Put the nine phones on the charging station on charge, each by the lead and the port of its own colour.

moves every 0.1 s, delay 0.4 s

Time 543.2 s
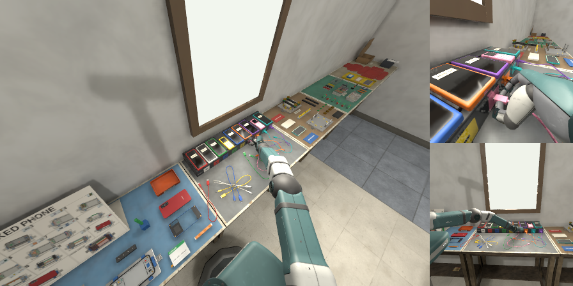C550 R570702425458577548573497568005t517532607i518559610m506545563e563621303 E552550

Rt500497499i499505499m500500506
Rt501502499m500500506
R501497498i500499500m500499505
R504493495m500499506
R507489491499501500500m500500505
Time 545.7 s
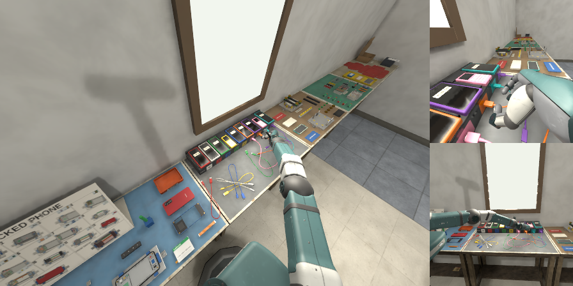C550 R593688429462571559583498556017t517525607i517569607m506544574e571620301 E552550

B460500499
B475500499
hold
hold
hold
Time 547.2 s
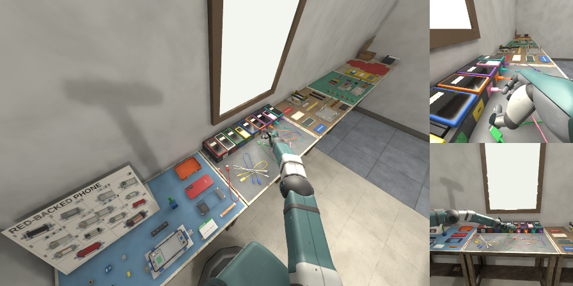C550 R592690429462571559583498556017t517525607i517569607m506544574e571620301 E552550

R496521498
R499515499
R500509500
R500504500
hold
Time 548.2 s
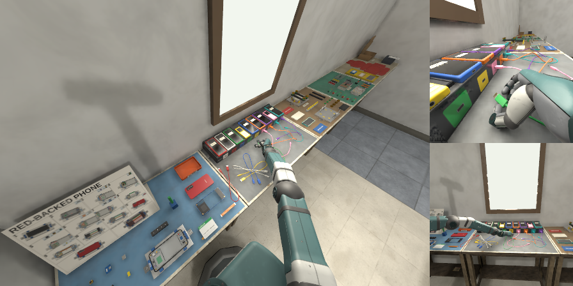C550 R585707426460571558581498559017t517525607i517569607m506544574e569631300 E552550

Ri500494500
R500502500t500499499i500499499
R500505500t500508497i501493496m500500498
R500507499t501516494i502487492m500500497
R500509499t501519492i503484490m500500497
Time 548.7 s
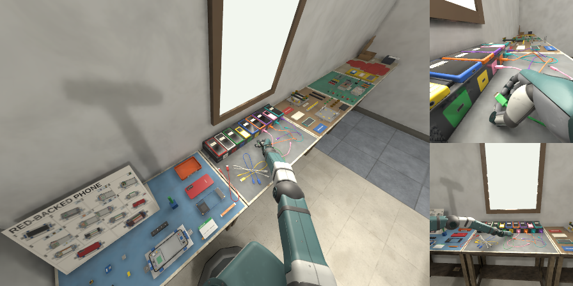C550 R585707426460571558581498559013t517526607i518563608m506544574e569631300 E552550

R499511499m500500497
R499511498t501519492i503484492m500500497
R499512498t500520491i500487494m501500497
R499513498m501500497
R499513498i503486492m501500497
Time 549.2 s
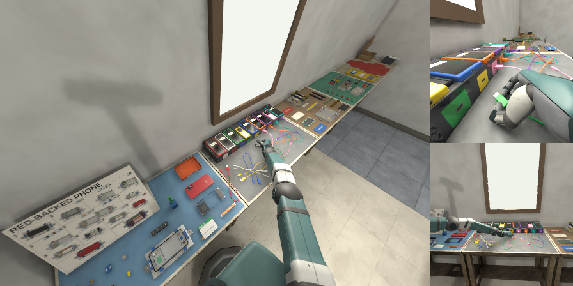C550 R586708427460571558581497559007t520529606i522558605m506545570e569634300 E552550

R499514498499501502500m500500497
hold
hold
hold
hold
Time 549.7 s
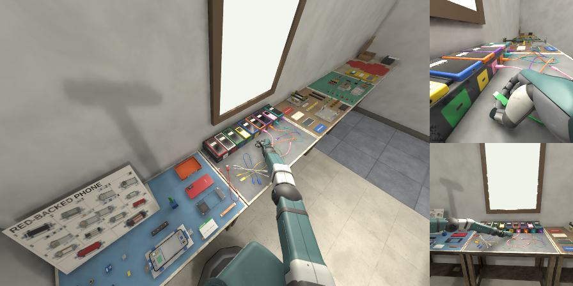C550 R586708427460571559581496559005t521532606i519557606m506547566e569636300 E552550

R499514497503504506500t499518489i503484490m501499498
R499514497507506509500t500520487i504483489
R499514496506505508500t500521487i504482488
hold
hold
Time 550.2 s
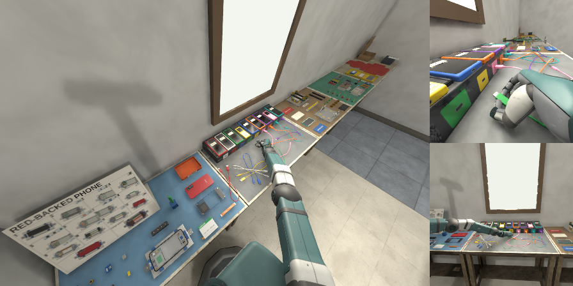C550 R586708427460569561582497558005t521533606i519558606m506547565e569636300 E552550

hold
hold
R500501501500500500500
hold
hold
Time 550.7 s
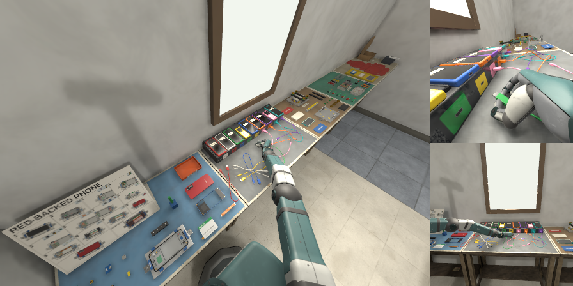C550 R586707427459563566583496555004t520534606i519558606m505547565e569635300 E552550

Rm500499499
R500502499
hold
R500500500500500500500
hold
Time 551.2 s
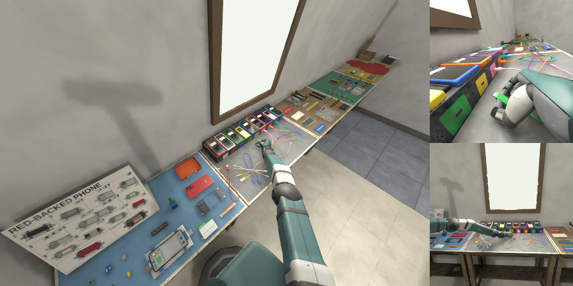C550 R586707427460564565583496555003t520534606i519558606m506546564e569635300 E552550

hold
hold
Rt501519490i504482489
Rt500509496i502491496
Rt500499500i500499500
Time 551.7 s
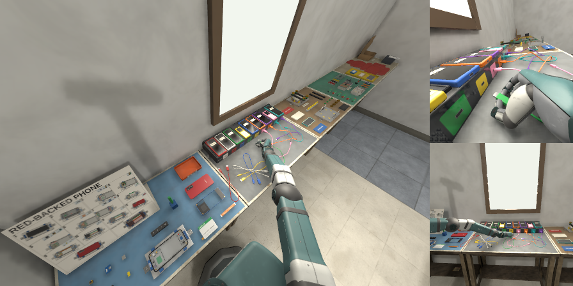C550 R586707427460564565583496555003t520534606i518558606m506546563e569635300 E552550

Rt500497499i500502499
Rt500495500i499503499
Rt499492500i499508499m500500502
Rt498492501i499508500m500498508
Rt498497500i499505500m500499507
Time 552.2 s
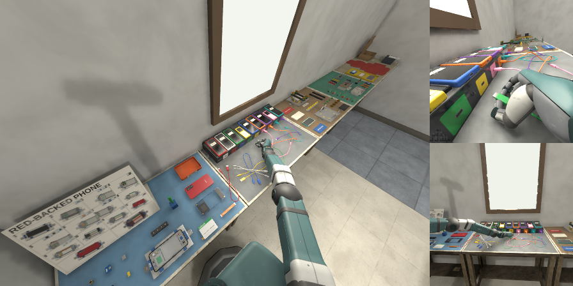C550 R586707427460564565583496555007t520532606i518561607m506546563e569635300 E552550

Ri500501501m500499510
R499505498499501502500t499502500m500499508
R498511495499503505500m500501507
R498512495499502505500m500501505
hold
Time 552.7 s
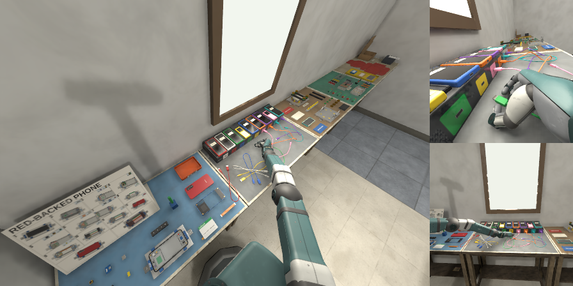C550 R586707427460564565583496555017t518525606i517568607m506544571e569635300 E552550

R500513497498501502500t499500500
hold
Rm501500502
Rm501500501
hold
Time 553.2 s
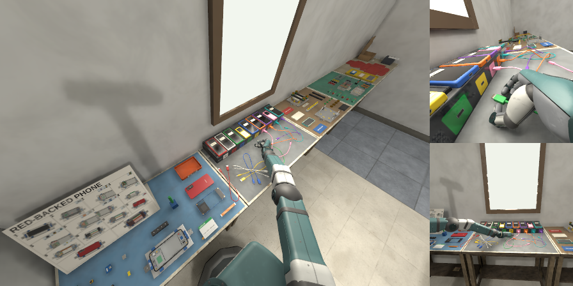C550 R586707427459563566584499554015t517526606i517568608m506544577e569635300 E552550

R499513499499501502500m501500500
R499514500499500501500
R498515499m501500500
R496515499
Rt498500500
Ri499501500m501502501
Rt497500501
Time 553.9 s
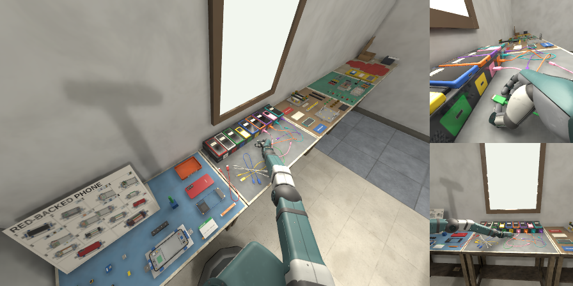C550 R586707428459564566584498554014t518526606i518568608m506542576e569638300 E552550

Rm501503501
R496514498m500503500
R496511498t497501500
R496510498
hold
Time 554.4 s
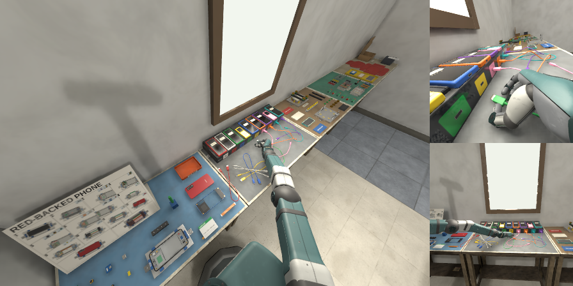C550 R586707428459563566584498554015t518525606i517568608m506542575e569638300 E552550

Rt497500500
Ri500499500
Rt496500500m501501502
Rt499505500i501495500m500500501
R497511499t500505500
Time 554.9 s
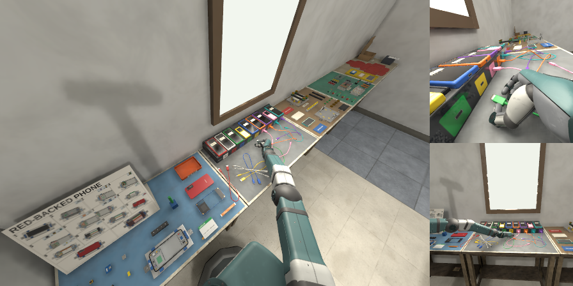C550 R586707428459563566584499554015t518526606i517569608m506544574e569636300 E552550

R497513499i500495500
R497512499i500495500
Ri500495500
R496513498t499502500
R496514498t499503500i500495500
Rt499501500i500499500
